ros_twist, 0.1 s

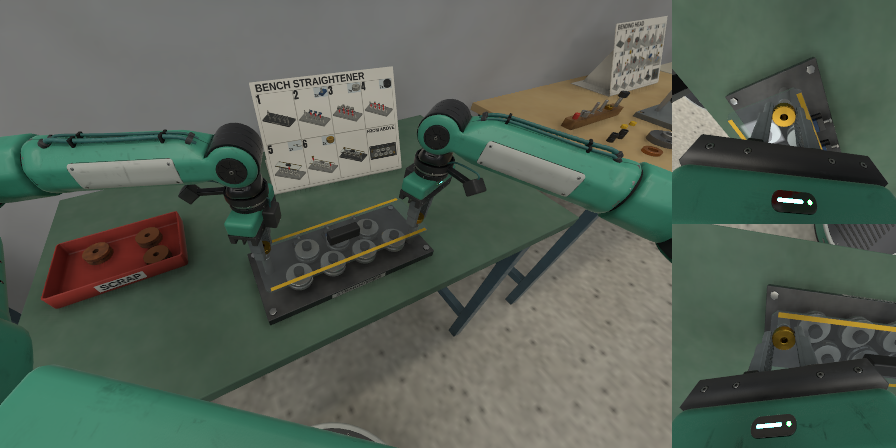R 589 -77 104, 1 0 -100, -81 58 -1, 29. L 441 224 104, -1 1 -100, 100 6 -1, 29. Camera 134 17 527, 68 13 -72, 19 -98 0

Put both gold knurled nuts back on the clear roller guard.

right_twist: {linear: {x: -0.002, y: 0.002, z: -0.013}, angular: {x: 0.00, y: 0.00, z: 0.00}}
right_gripper: {position: 0.015}
left_twist: {linear: {x: 0.000, y: 0.001, z: -0.021}, angular: {x: 0.00, y: 0.00, z: 0.00}}
left_gripper: {position: 0.015}
